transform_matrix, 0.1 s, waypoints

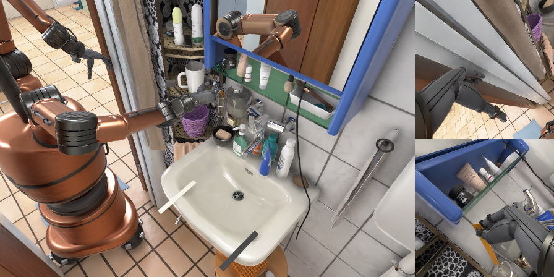R 510 -489 1153, 91 36 19, 36 -93 4, 0, tips 12 34 103, 20 42 105, 4 43 104, -9 36 47. L 296 -25 1076, 0 0 -100, -100 0 0, 81, tips 13 10 103, 18 -89 104, 3 -89 105, -11 -90 102. Camera -77 -1059 1680, 49 51 -71, 71 -70 0
right matrix: -0.191 0.356 0.915 0.510 -0.035 -0.934 0.356 -0.489 0.981 0.037 0.191 1.153; gripper: 0.000; thumb: 0.012 0.034 0.103; index: 0.020 0.042 0.105; middle: 0.004 0.043 0.104; ring: -0.009 0.036 0.047
left matrix: 0.000 -1.000 0.000 0.296 -1.000 0.000 0.000 -0.025 0.000 0.000 -1.000 1.076; gripper: 0.081; thumb: 0.013 0.010 0.103; index: 0.018 -0.089 0.104; middle: 0.003 -0.089 0.105; ring: -0.011 -0.090 0.102

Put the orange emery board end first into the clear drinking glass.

right matrix: 0.019 0.354 0.935 0.538 0.087 -0.932 0.351 -0.474 0.996 0.075 -0.049 1.150; thumb: 0.016 0.063 0.086; index: 0.015 0.025 0.096; middle: 0.004 0.029 0.096; ring: -0.008 0.035 0.047
left matrix: -0.001 -1.000 0.000 0.296 -1.000 0.001 0.000 -0.025 0.000 0.000 -1.000 1.076
